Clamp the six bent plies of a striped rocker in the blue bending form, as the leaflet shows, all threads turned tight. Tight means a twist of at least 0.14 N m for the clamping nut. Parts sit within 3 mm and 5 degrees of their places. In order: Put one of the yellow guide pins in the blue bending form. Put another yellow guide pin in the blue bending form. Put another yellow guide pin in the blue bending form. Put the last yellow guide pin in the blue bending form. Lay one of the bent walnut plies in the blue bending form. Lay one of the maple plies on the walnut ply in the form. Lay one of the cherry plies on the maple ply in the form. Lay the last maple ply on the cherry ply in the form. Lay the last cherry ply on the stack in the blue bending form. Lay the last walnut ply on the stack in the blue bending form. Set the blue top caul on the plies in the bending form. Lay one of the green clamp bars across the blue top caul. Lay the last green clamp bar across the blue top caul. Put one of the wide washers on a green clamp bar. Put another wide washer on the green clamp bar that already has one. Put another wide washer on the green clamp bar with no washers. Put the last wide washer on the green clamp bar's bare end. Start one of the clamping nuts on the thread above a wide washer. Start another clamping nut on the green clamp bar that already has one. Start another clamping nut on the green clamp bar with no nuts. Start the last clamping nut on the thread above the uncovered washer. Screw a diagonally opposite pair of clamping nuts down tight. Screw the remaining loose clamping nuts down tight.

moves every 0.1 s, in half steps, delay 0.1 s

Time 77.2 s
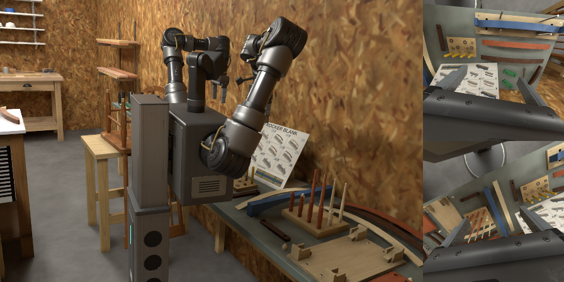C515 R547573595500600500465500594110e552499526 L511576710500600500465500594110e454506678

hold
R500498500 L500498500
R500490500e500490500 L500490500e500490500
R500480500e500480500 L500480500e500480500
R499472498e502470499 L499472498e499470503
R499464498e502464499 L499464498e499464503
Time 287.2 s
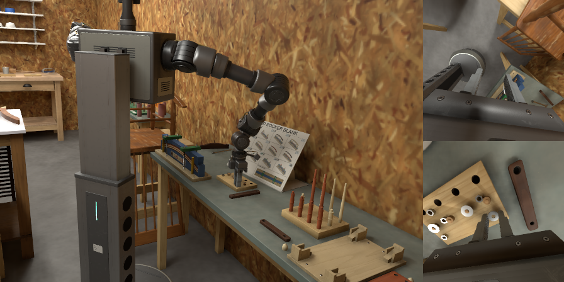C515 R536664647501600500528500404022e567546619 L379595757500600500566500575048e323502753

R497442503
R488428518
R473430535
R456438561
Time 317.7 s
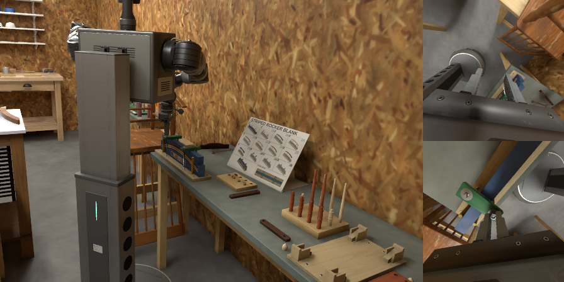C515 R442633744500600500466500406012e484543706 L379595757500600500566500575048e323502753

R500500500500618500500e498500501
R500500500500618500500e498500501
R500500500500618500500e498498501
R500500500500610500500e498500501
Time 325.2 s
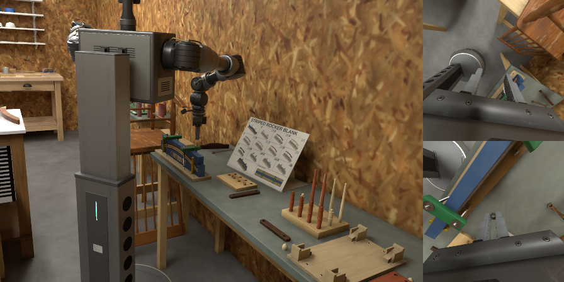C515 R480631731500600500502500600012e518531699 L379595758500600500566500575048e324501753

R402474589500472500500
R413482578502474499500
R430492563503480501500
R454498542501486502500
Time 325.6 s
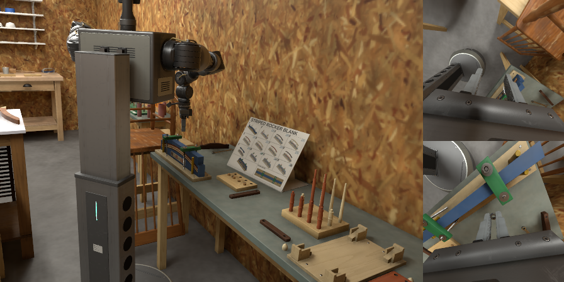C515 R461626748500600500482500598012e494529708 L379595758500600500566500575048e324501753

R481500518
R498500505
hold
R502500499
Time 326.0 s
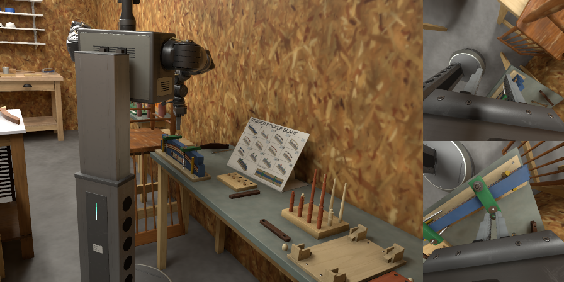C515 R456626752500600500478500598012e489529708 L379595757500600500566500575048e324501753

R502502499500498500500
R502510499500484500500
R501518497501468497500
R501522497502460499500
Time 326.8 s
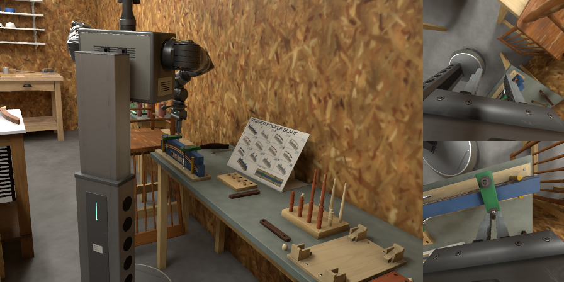C515 R457631752500600500450500586012e487530709 L379595757500600500566500575048e323501753

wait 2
R500500500
R500504500498500501500
R498508501
R499510498
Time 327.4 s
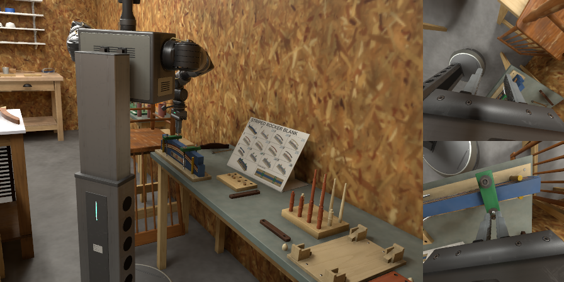C515 R457632752500600500450500586012e487531709 L379595757500600500566500575048e323501753

R500508500
R502504499
hold
hold
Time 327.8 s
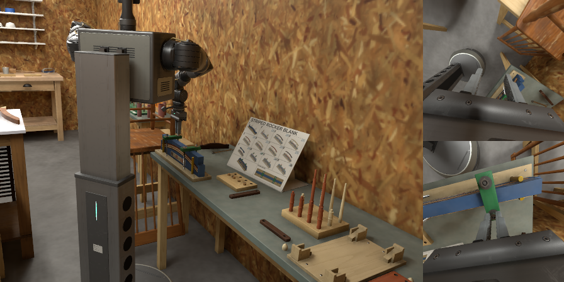C515 R457633752500600500450500586012e486532708 L379595757500600500566500575048e323501753

R503502501
R505502502
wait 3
R503502503
hold
R501502504
hold
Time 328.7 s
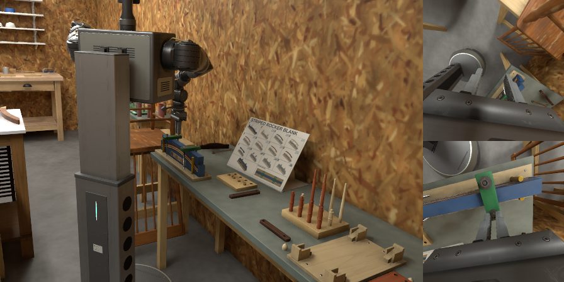C515 R457633752500600499450501586012e486532709 L379595757500600500566500575048e323501753

hold
hold
R499502503
hold
hold
R498502501
R497502499
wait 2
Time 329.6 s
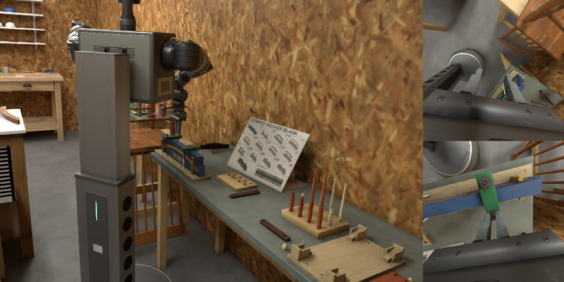C515 R457633752500600499450500586012e486532709 L379595757500600500566500575048e324501753

hold
R499502498
R501502497
hold
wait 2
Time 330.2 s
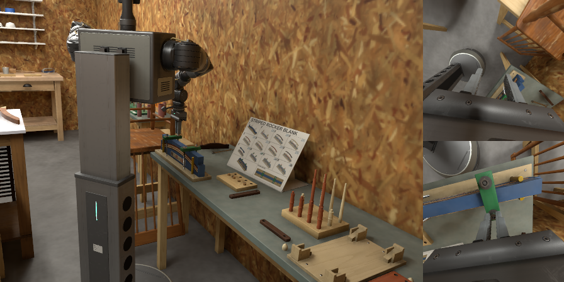C515 R457633752500600500450500586012e487531709 L379595757500600500566500575048e323501753

R503502497
R504502499
hold
hold
R506502498
R507502495
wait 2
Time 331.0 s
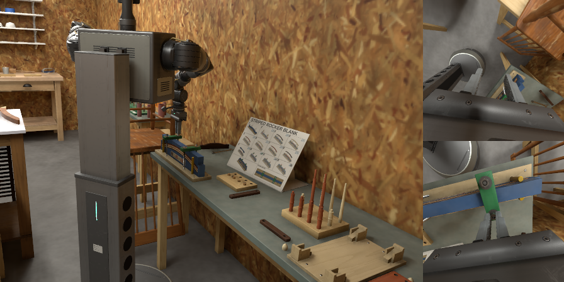C515 R457633752500600500450500586012e487531708 L379595758500600500566500575048e323501753

hold
R507502497
R508502499
hold
hold
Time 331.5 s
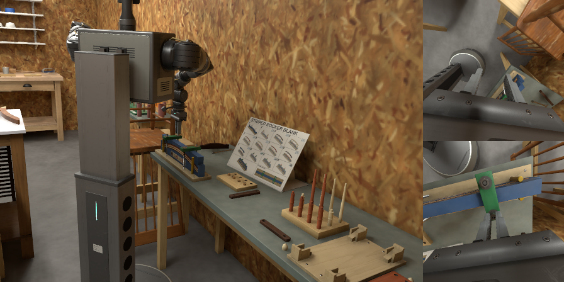C515 R457633752499600500449500586012e487532708 L379595757500600500566500575048e323501753

R509502501
hold
R510502503
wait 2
R508502503
R507502506
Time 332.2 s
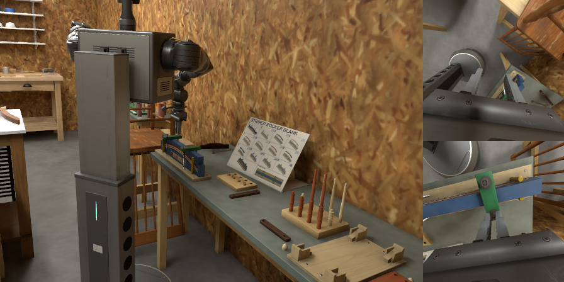C515 R457633752499600499449500586012e487532708 L379595757500600500566500575048e323501753

hold
hold
hold
R505502507
hold
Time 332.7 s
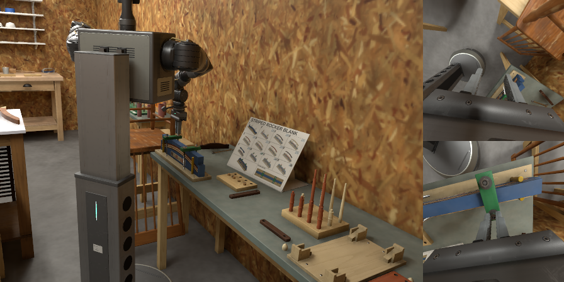C515 R457633752499600499450501586012e486532708 L379595757500600500566500575048e324501753

R503502507
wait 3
R500502506
hold
hold
R498502505
hold
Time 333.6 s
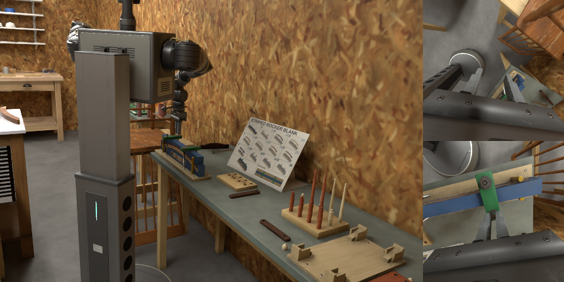C515 R457633752500600499450501586012e486532709 L379594757500600500566500575048e324501753

hold
R495502504
R494502502
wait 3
R496502500
R495502498
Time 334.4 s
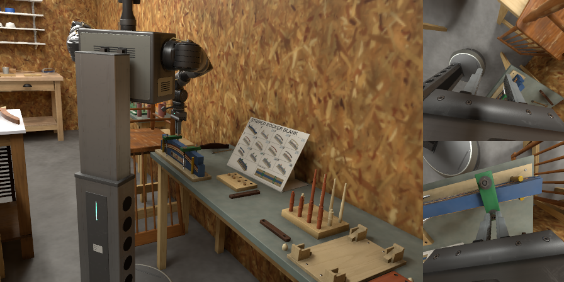C515 R457633752500600499450501587012e486532709 L379595757500600500566500575048e323501753

hold
hold
hold
R496502495
hold
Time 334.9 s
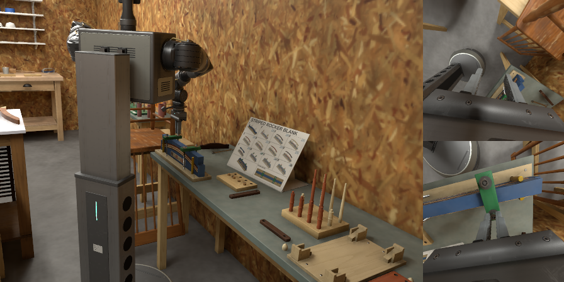C515 R457633752500600500450500586012e486531709 L379595757500600500566500575048e323501753

hold
R498502494
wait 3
R500502494
hold
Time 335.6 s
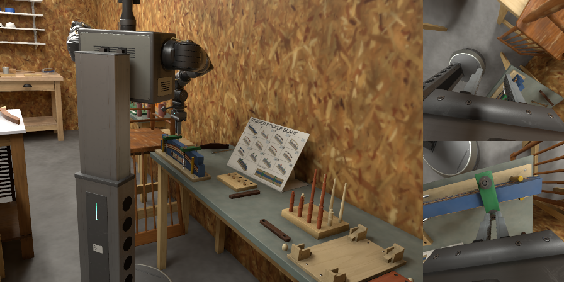C515 R457633752500600500450500586012e487531709 L379595758500600500566500575048e323501753

hold
R501502493
R503502492
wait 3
R503502497
R502502499
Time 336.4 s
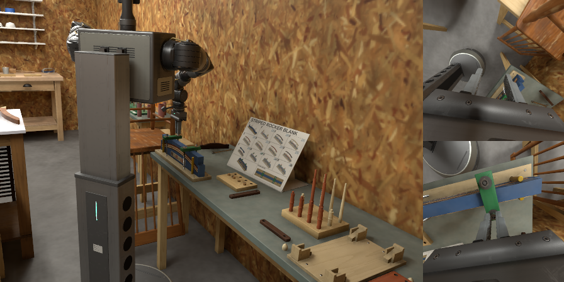C515 R457633752500600500450500586012e487531708 L379595758500600500566500575048e323501753

hold
hold
R502502499
hold
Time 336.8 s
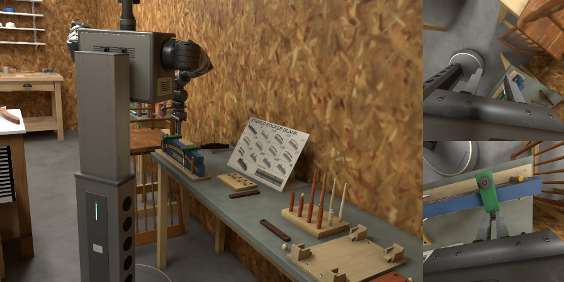C515 R457633752500600500450500586012e487531708 L379595757500600500566500575048e324501753

hold
R502502499500546500500
R502502499500594500500
R502502499500616500500
R502502499500618500500
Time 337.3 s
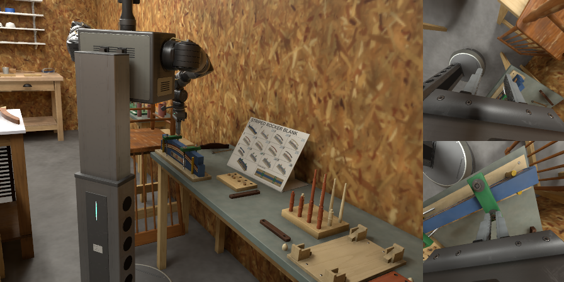C515 R457633752500600500490500599012e488535708 L379595757500600500566500575048e323501753

R501502497500620500500
R501502497500618500500
R499500498500618500500
R499500498500620500500
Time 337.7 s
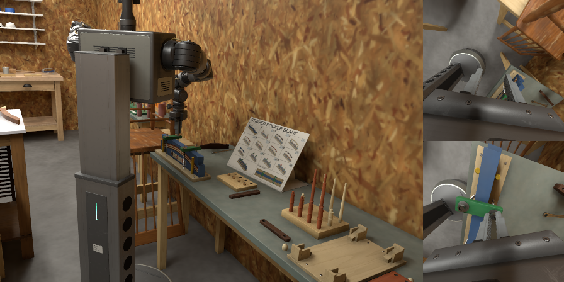C515 R457633752500600500568500573012e489541707 L379595758500600500566500575048e323501753

R499500498500618500500
R499500498500618500500e499512496
R499500498500618500500e498500501
R499500498500618500500
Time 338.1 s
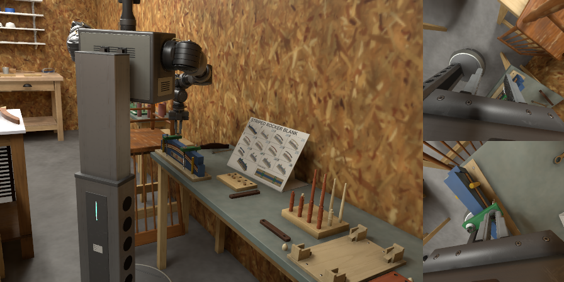C515 R457633752500600500600500496012e489543706 L379595758500600500566500575048e324501753

R499500498500616500500e500504500
R499500498500616500500e499496503
R500500500500616500500e497494503
R500500500500618500500
